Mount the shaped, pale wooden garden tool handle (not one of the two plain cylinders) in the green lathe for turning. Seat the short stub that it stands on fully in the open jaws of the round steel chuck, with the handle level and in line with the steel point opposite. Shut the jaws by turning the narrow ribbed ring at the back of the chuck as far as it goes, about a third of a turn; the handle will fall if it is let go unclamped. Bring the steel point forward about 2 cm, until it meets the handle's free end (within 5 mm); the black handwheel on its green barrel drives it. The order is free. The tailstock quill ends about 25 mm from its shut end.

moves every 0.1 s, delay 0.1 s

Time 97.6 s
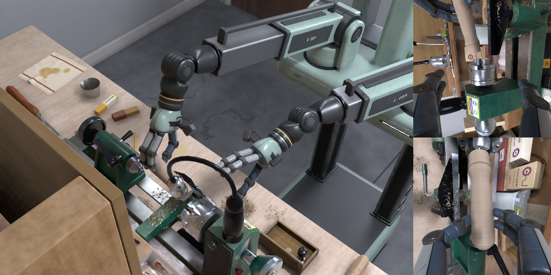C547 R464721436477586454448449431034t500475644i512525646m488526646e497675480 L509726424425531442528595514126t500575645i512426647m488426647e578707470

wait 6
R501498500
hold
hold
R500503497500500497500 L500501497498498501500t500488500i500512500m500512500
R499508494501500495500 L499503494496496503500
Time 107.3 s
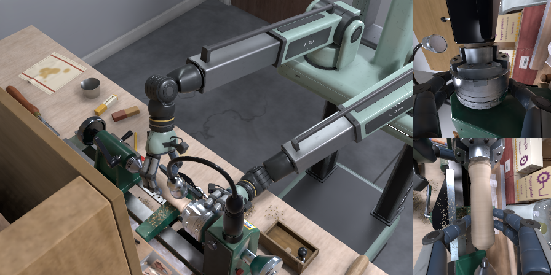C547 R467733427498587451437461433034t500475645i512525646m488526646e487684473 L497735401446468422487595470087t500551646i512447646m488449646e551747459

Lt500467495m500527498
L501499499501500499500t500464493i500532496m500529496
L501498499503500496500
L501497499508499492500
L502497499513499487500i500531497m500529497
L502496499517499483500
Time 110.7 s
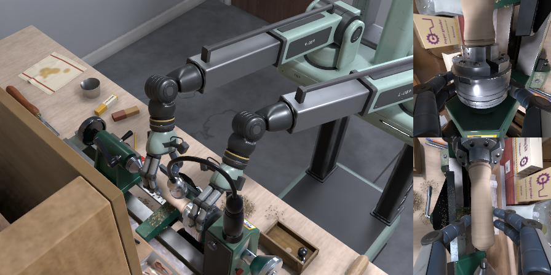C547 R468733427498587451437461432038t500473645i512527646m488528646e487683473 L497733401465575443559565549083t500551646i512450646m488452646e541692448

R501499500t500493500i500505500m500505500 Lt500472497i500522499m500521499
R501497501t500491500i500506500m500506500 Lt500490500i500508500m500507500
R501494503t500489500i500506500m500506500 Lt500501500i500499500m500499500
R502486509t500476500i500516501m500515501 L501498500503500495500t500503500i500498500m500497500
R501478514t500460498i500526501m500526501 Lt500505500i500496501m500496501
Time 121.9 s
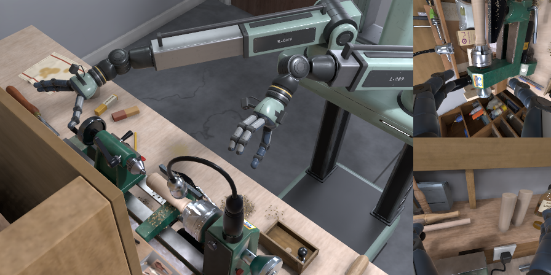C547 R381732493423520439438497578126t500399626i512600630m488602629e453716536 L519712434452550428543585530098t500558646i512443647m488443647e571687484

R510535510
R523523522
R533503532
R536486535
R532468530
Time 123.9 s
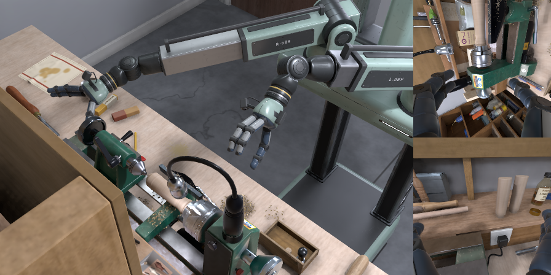C547 R388741502423521440438497579126t500399626i512600630m488602629e459726542 L518712433452550428543585530098t500558646i512443647m488443647e571687484

R509456506
R493460491
R479475477t500494494
R470491468t500494494
R468511465
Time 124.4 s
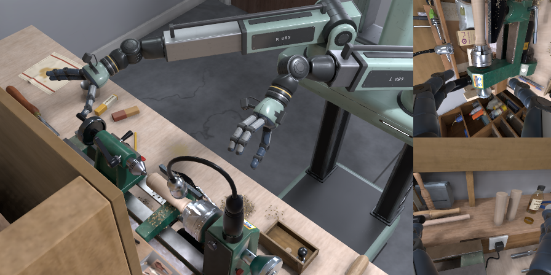C547 R390728503423521440438496578126t500398626i512600630m488602629e462714544 L519712433452550428543585530098t500558646i512443647m488443647e571687484

R470527468
R480540478
R493544491
R509536509
R523524521t500495494
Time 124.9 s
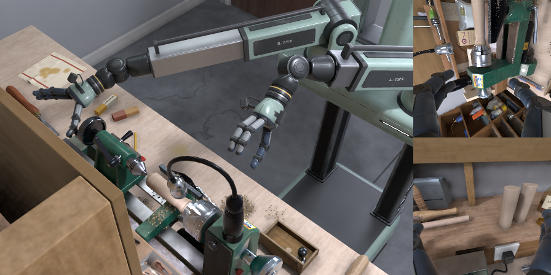C547 R380739493423521440438497578126t500398626i512600630m488602629e451722535 L518712433452550428543585530098t500558646i512443647m488443647e571687484

R532505531
R536488535t500494494
R533470530
R524458522
R509456507
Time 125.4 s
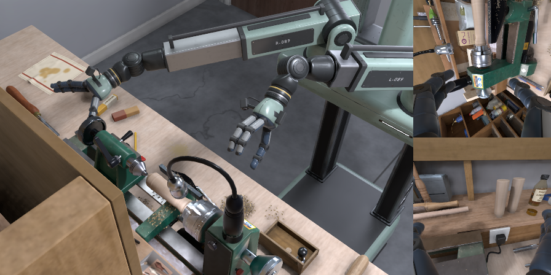C547 R390740504422521440438497579126t500399627i512600630m488602629e462724544 L518712433452550428543585530098t500558646i512443647m488443647e571687484

R494460492
R479474478
R471489468t500495494
R467510464
R469525467
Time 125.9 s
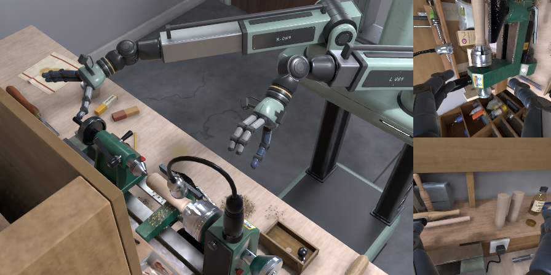C547 R386727499423520439438496578126t500399626i512600630m488602629e459713542 L519712434452550428543585530098t500558646i512443647m488443647e571687484

R479525477t500495495
R489516488
R497506496
R501501498
hold
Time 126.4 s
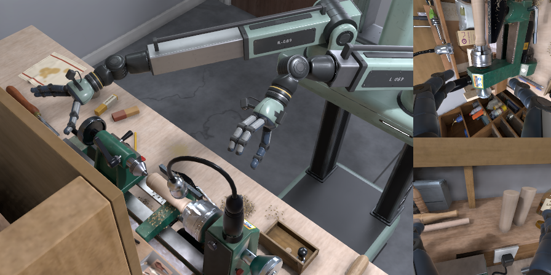C547 R379734492423521440438497578126t500399626i512600630m488602629e451719534 L519712433452550428543585530098t500558646i512443647m488443647e571687484

hold
hold
R502514500
R504527502
R513531511
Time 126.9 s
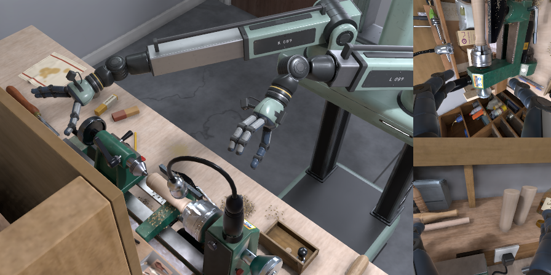C547 R379735492423521440438497578126t500399627i512600630m488602629e451720534 L519712433452550428543585530098t500558646i512443647m488443647e571687484

R522524522
R531505532
R536489536
R533470531
R524458523
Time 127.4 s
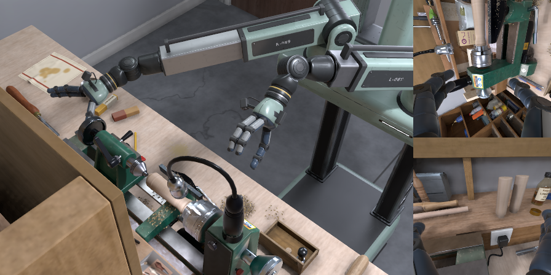C547 R389742502423521440438497579126t500400627i512600630m488602629e459726542 L518712433452550428543585530098t500558646i512443647m488443647e571687484

R509455507
R494460492t500495495
R480474478
R470490468t500495495
R467510465
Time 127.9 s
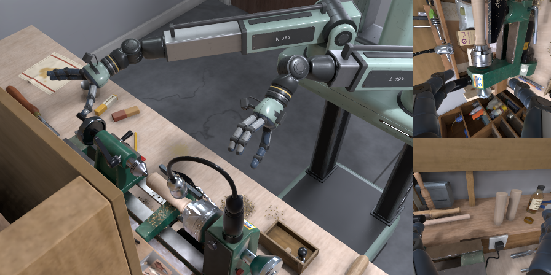C547 R389727502423521440438496578126t500399626i512600630m488602629e462714544 L519712434452550428543585530098t500558646i512443647m488443647e571687484

R469527467
R480539477
R492544490
R508537508
R522526521
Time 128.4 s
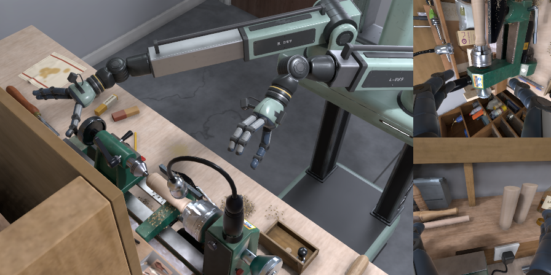C547 R380737493423520440438497578126t500399627i512600630m488602629e451722535 L518712433452550428543585530098t500558646i512443647m488443647e571687484

R532506531
R536489535t500495495
R533470531
R525458523
R510455508t500495495
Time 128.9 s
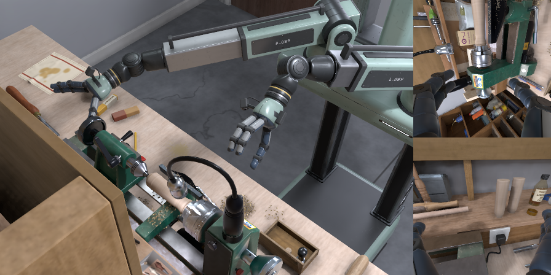C547 R391739505422520440438497579126t500400627i512600630m488602629e462724544 L518712433452550428543585530098t500558646i512443647m488443647e571687484

R495459492
R481473478
R472489468
R468509465
R469526467
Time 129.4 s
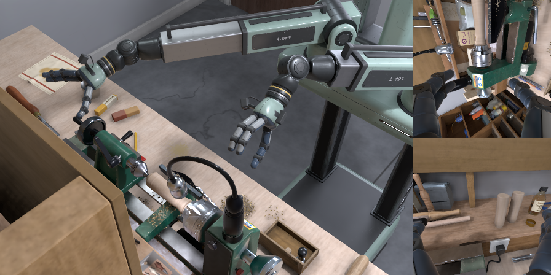C547 R386727499423521439438496578126t500399627i512600630m488602629e459713542 L519712434452550428543585530098t500558646i512443647m488443647e571687484

R479539477
R491544489t500496496
R508538507
R521526520
R531507531
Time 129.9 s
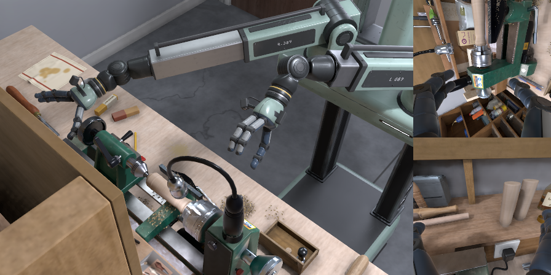C547 R380740493423521440438498578126t500400627i512600630m488602629e451725535 L518712433452550428543585530098t500558646i512443647m488443647e571687484

R536490535
R533471531
R526459523
R511455509
R496459493
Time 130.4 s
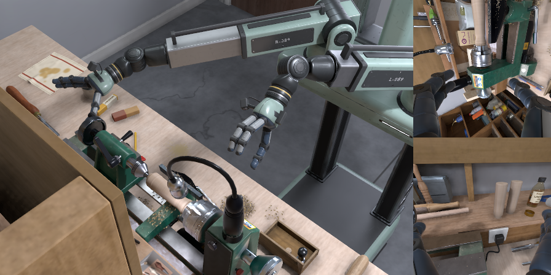C547 R392735506423520440438496579126t500400627i512600630m488602629e463721545 L519712433452550428543585530098t500558646i512443647m488443647e571687484

R481473478
R472487468t500496496
R468508465t500496496
R469525467
R479538478
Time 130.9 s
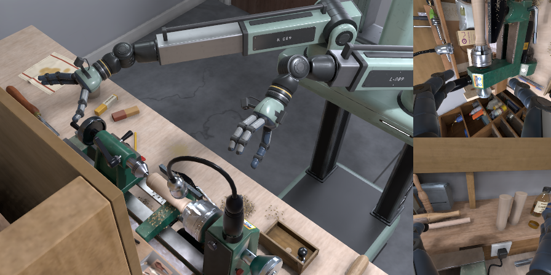C547 R384729497423520439438496578126t500399626i512600630m488602629e457714540 L519712434452550428543585530098t500558646i512443647m488443647e571687484

R491541489
R499531498
hold
hold
hold
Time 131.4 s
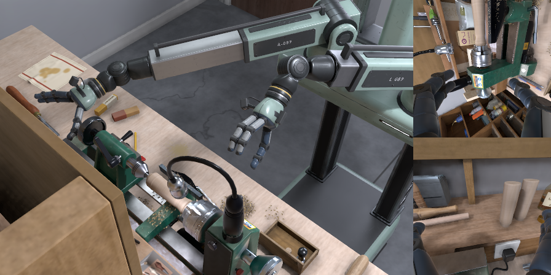C547 R380741493423521440438498578126t500400627i512600630m488602629e451725535 L518712434452550428543585530098t500558646i512443647m488443647e571687484

hold
hold
R499498502
R496497505
R491494512
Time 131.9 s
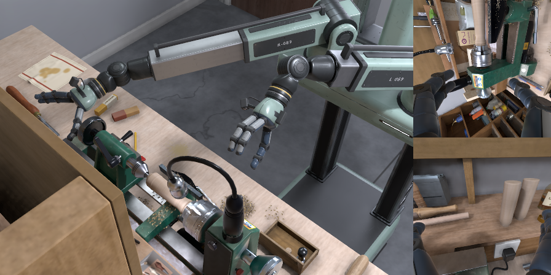C547 R380741493423521440438497578126t500400627i512600630m488602629e451725535 L519712433452550428543585530098t500558646i512443647m488443647e571687484

R489491519t500497498
R495488528t500498498
R504486535t500499499
R514484542
R521484546
